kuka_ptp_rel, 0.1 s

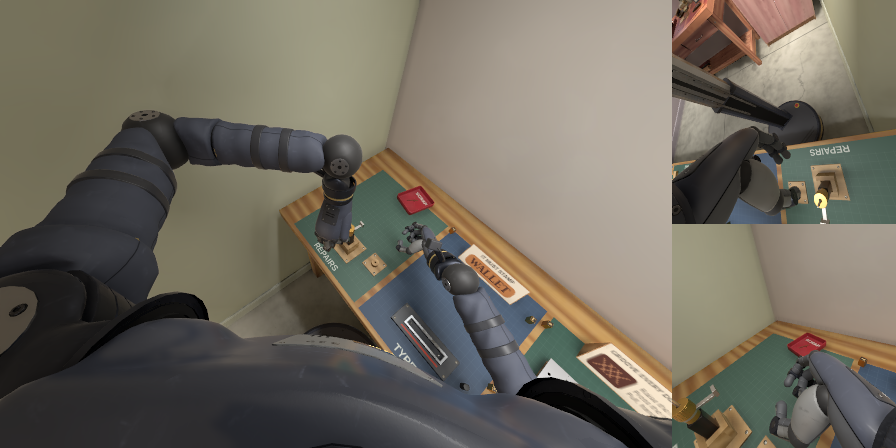R joints -10 27 -21 114 17 -36 65, 460 -114 119, 23 69 -68, 95 -31 0, 11, tips 18 28 106, 17 65 108, 7 43 74, -10 41 66, -21 39 59. L joints 78 30 -92 114 92 -89 -112, 386 71 237, 35 -17 -92, 90 -23 38, 40, tips 15 -19 125, 24 -74 125, 6 -74 125, -10 -41 66, -21 -39 60. Torso joints 859. Base. Head 12 60. Camera 116 14 734, 49 10 -86, 21 -98 0

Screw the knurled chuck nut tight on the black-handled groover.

END
